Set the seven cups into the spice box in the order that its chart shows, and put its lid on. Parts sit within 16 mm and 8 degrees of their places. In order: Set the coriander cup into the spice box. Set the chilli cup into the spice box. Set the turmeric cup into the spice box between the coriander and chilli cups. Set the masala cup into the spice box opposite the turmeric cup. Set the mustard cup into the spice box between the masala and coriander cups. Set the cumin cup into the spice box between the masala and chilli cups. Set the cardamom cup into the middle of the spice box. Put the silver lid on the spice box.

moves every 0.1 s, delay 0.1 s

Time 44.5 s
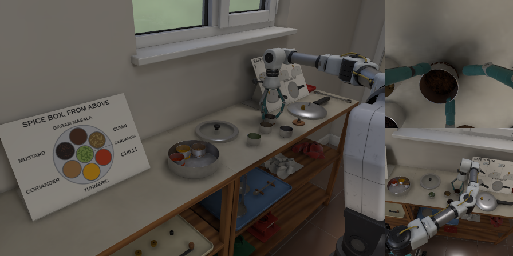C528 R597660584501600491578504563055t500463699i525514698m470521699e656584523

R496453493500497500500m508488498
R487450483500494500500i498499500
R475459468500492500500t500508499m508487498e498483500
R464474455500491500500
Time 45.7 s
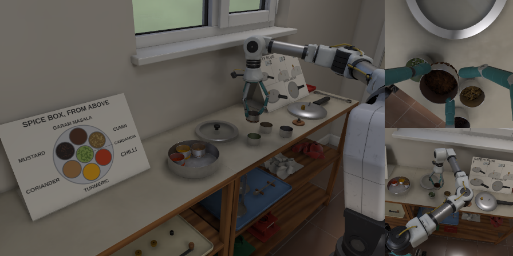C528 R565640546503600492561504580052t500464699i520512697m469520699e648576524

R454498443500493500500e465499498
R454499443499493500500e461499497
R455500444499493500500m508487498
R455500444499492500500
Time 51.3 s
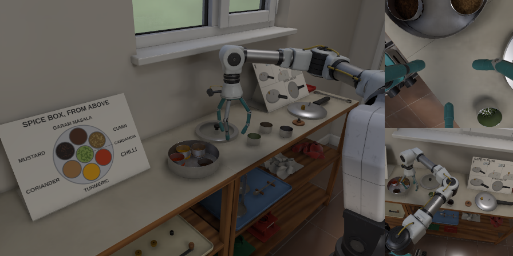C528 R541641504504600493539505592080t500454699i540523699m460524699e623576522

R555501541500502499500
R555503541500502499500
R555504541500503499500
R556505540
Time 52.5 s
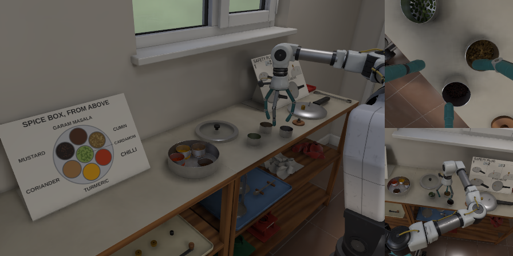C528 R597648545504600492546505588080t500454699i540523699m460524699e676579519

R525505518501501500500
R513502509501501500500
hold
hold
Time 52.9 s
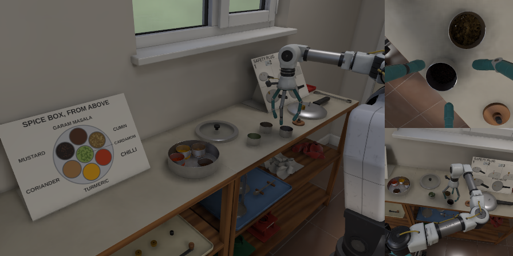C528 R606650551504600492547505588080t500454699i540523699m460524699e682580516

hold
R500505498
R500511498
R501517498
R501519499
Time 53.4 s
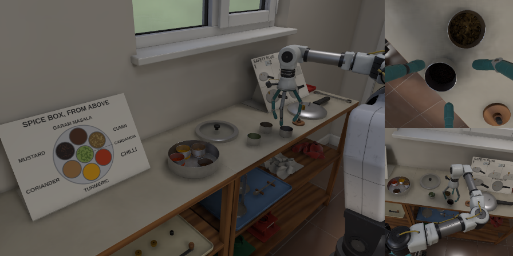C528 R606653551504600493548504588080t500454699i540523699m460524699e682581516

R500519499
R500517498t500503500i498499500m502498500e500502500
R500512498i495498500m504497500
R500507498t500508499i490494499m510494499
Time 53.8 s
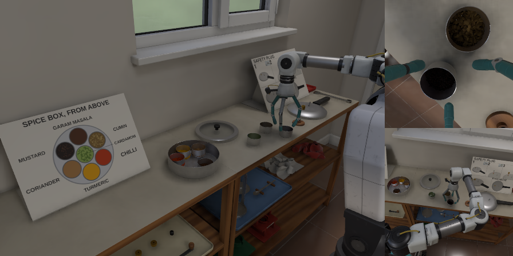C528 R606659551505600492548504588079t500454699i540523699m460523700e682582516

Rt500501500i499499500m502499500
Rm499501500
Rt500497501i505503501m496502501
Rt500503500i497499500m503498500
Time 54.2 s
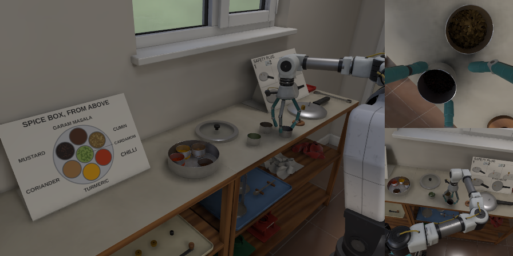C528 R606661551504600493548504588070t500458699i536520699m465521699e682582516

Rt500509500i491495500m508496500
Rt500502500i497498500m503498500
Rt500505499i493496499m507495498
R499497499t500507498i493496498m510492497
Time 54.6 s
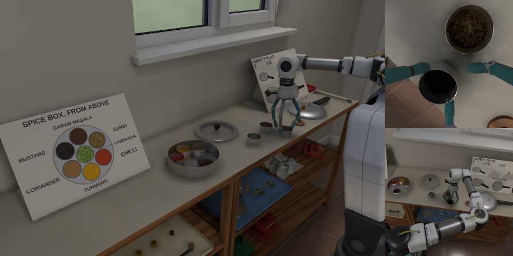C528 R606661551504600493548504588062t500461699i531518699m467520700e682582516

R499488499m509493498
R499476499500499500500t500510499i493496499m510491498
R497460496500494500500m509490498
R492449492500488500500m508489498
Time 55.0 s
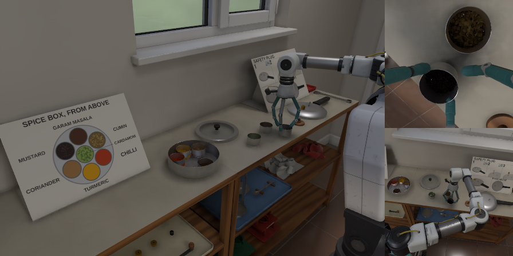C528 R606658551504600493547504588055t500463699i524514697m470521699e682581516

R477454483500483499500
R463466474500480499500
R450480466500478499500
R444488461500478500500e458495512
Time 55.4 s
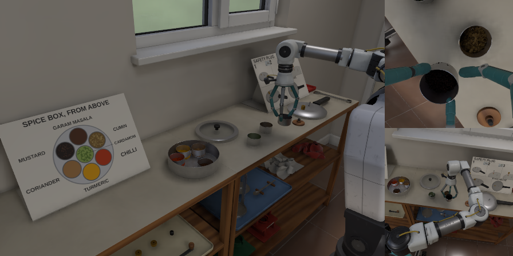C528 R600644547506600494532504595052t500463699i521512697m470521699e678578518

R441492458500478500500m508488498
R440494457500479500500
R440495457500479500500
R440496458500480500500
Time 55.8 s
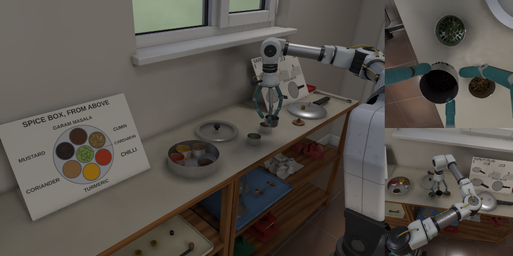C528 R578641533508600496504504600052t500463699i521512697m469520699e657576523

R441498458499480500500
R441499458499480501500
R441500457500480501500
R440500457500480501500m508487498e440497493
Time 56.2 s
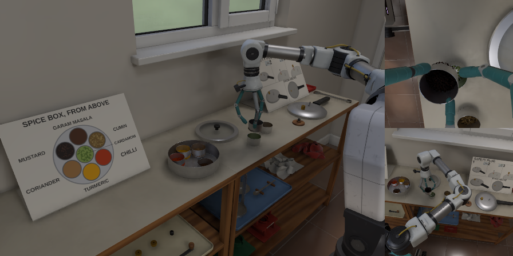C528 R560640521509600497483505598052t500463699i521512697m469520699e642576524

R440501457500480500500
R440502458500480500500
R441503458500480501500
R442504458500480501500
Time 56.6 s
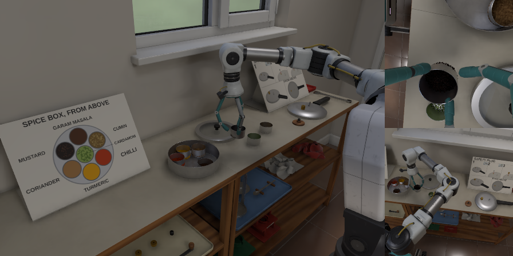C528 R539641508510600499461505592053t500463699i521512697m468520699e620575521

R445505460500481501500
R449505463500483501500
R460504471501487501500
R472502479501491501500
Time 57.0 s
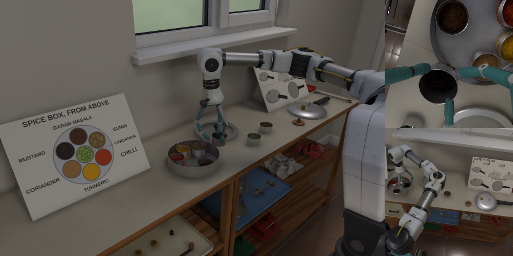C528 R518643494509600501439505579053t500463699i521512697m468520699e597576511

R486501489
R494500495
R499499498
hold
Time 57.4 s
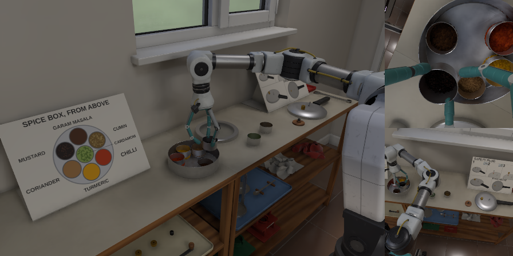C528 R513644490509600502435504576053t500463699i521512697m468520699e593576509

hold
hold
R500506499
R500514499
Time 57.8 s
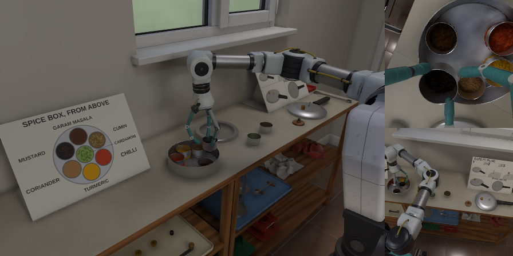C528 R513644490508600502435504576053t500463699i521512697m468519699e593576509

R500524499
R501528499
R501529499
R501526499
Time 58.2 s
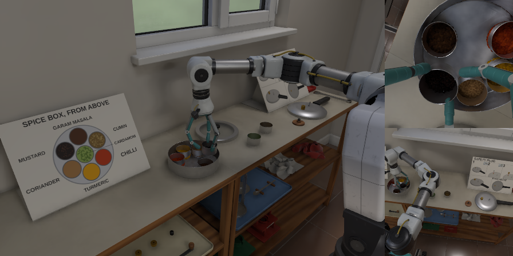C528 R513651491509600502435504576053t500463699i521512697m468519699e593579509

R501522499
R501516499t500507499m507491499
R500509499t500502500m502497500
Rt500499500m499500500
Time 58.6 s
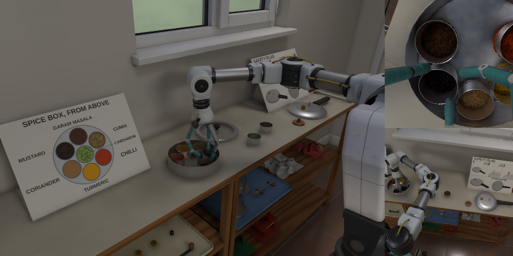C528 R513659491509600502435504576053t500463699i521512697m468520699e594583509

Rt500498500i501501500m499500500
Rt500498500i502501500m499501500
Rt500498500i503502500m498501500
Rt500495500i507504501m495502500
Rt500496500i512507501
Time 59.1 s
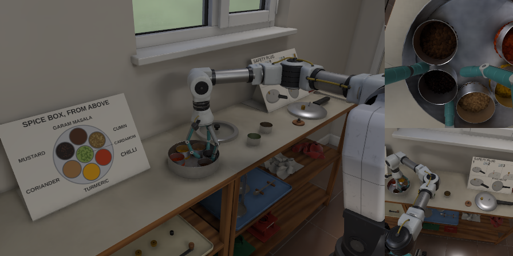C528 R513660491508600502435504576058t500460699i522513697m466521700e594584509

Rt500498500i512507501m498500499
Rt500501500i508505501m501499500
Ri504502501
hold
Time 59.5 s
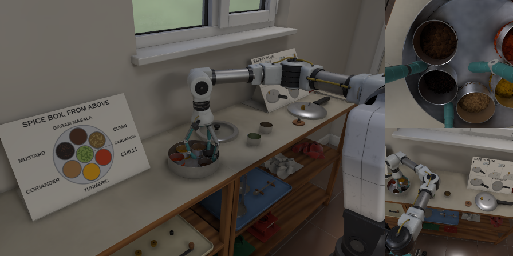C528 R513660491508600502435504576072t500457699i535520699m462522699e594584509

hold
R500490498
R501479499500501500500
R504465502500506501500
R510459507499512502500t500497500i503502500m498501500
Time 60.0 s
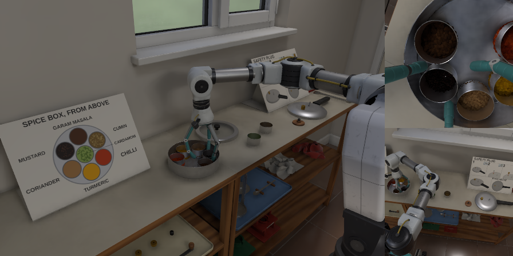C528 R513658491508600502435504576072t500458699i537521699m463521700e594583510

R522464517499518503500t500496500m497502500
R534475527499521503500i503502500
R543485535499523504500m498501500
R548491539499523504500
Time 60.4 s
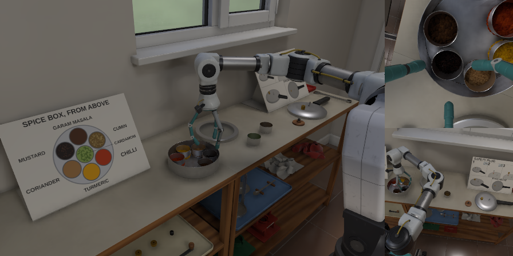C528 R519646495505600500449503586078t500454699i539523699m461523700e602578514

R550494540499523504500
R551496540499523504500
R551497540499523503500
R552498541499523503500
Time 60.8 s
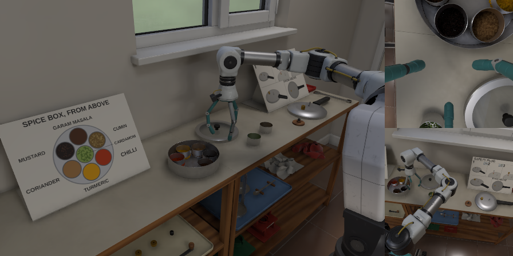C528 R535644509500600498474502597079t500454699i540523699m460523700e624579522

R552500541499523504500
R552501542499523504500
R553503542499523504500e564502498
R552503542499523504500
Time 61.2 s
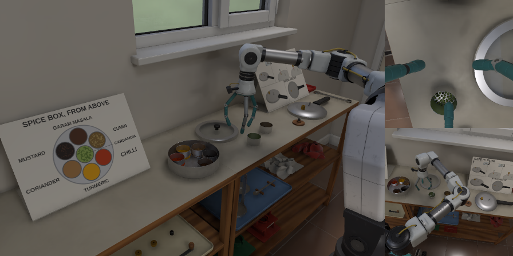C528 R553644523494600497501503600079t500454699i540523699m460523700e646580524

R553505542499523503500
R553506541499523503500
R553507541499523503500
R552508541499523504500
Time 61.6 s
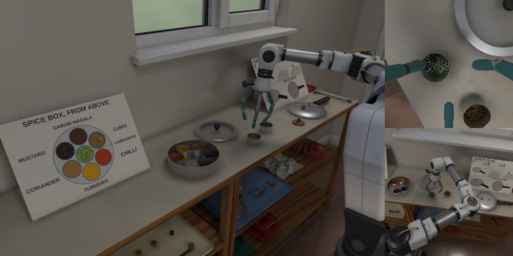C528 R573646539489599498531505595079t500454699i540523699m460523700e670581520

R549508539500521504500
R544509535500519503500
R534506527500514502500
R524504518500510502500
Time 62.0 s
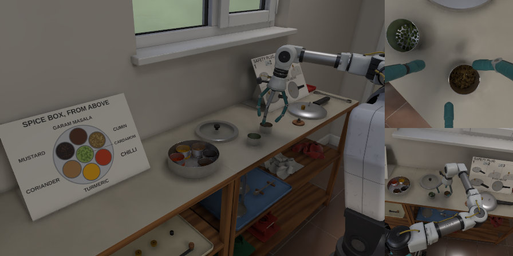C528 R587649551484599501550508586079t500454699i540523699m460523700e681582517

R513501509
hold
hold
hold
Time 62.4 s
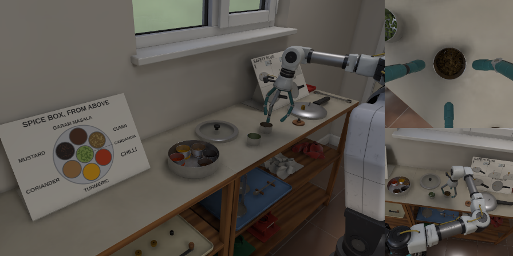C528 R593650556482598502557509581079t500454699i540523699m460523700e685582514

R499505499
R499511499
R498518499
R498520498
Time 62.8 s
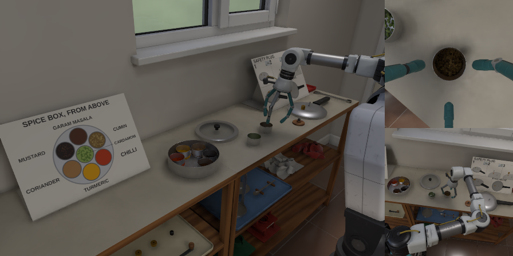C528 R593653556483598502558509581079t500454699i540523699m460523700e685582514

R499519498500501500500
R500517498t500503500i498499500m502499500
R500512499t500504500i495497500m505497500
R499507499t500502500i498499500m502499500
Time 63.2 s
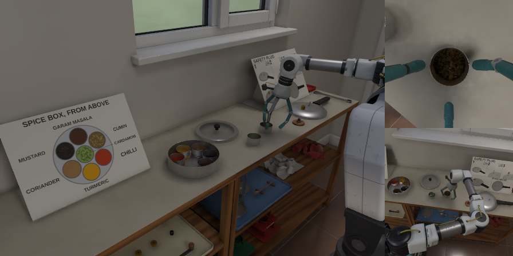C528 R593660556483599502558509581077t500455699i539523699m461523700e685584515

Rt500503500i496497500m505497500
Rt500499500i501501500m499501500
hold
Rt500505500i496498500m504498500
Rt500511500i493496500
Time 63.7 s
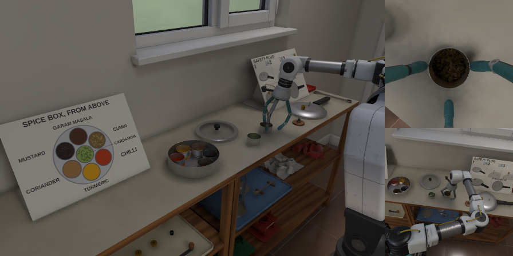C528 R593661556483598502558509581072t500457699i537521699m464521700e685585515

Rt500506500i496498500m503498500
Rt500503500i494496499m506496499
Rt500506499i489492498m510494498
hold
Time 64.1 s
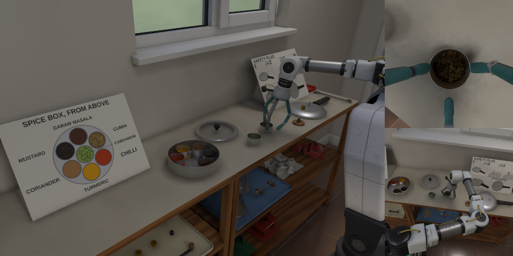C528 R593661556483598502558509581062t500463699i533520700m468519700e685585515

R500493498t500510498i489491498m508495498
R500484498t500511498i491490498m505497499e500493501
R498469497500496500500t500510498i492489498
R496454495500491500500i492487498
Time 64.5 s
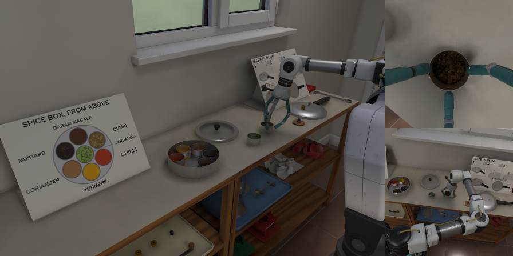C528 R593660556483598502558509581051t500464699i529521699m479512697e685584515

R486450488500485500500
R473459476500481500500
R460473466500478499500
R451485459500478499500
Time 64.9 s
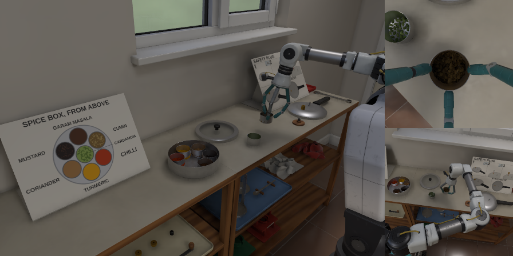C528 R589645553482598499546509588050t500464699i530521700m481511697e682580516

R447490455500478500500
R446493453500478500500
R446495452500479500500i492486497e455499510
R445496453500479500500
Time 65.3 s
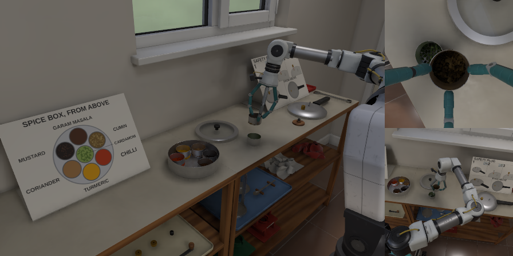C528 R572642539484599495522508597050t500464699i530521700m481511697e669581521

R445497453500479500500
R445498453500479501500
R445499453499480501500
R446499452499480501500
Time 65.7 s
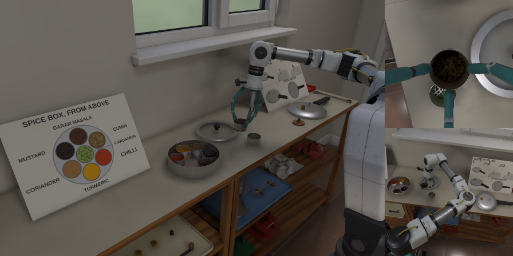C528 R553641524486599491497508600050t500464699i531520700m481511697e651580524

R446500452500480501500
R445501452500480501500e440499493
R445501453500480500500e438499489
R445502453500480500500
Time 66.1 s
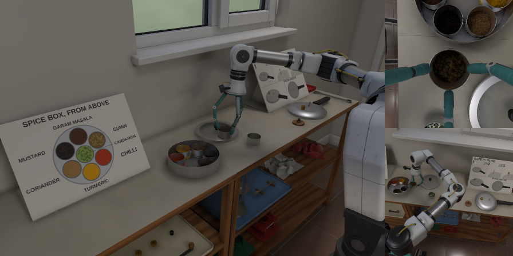C528 R534641508488598487474509596050t500464699i531520700m481511697e631581523

R445502453501480501500
R446504452501480501500
R447504454500481501500
R450505456500482501500
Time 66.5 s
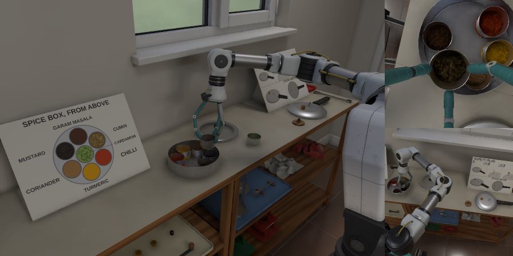C528 R516642493491599485452509587050t500464699i531520700m481511697e609581517

R458504463500485501500
R469503472500489501500
R481501483500493501500
R491500491
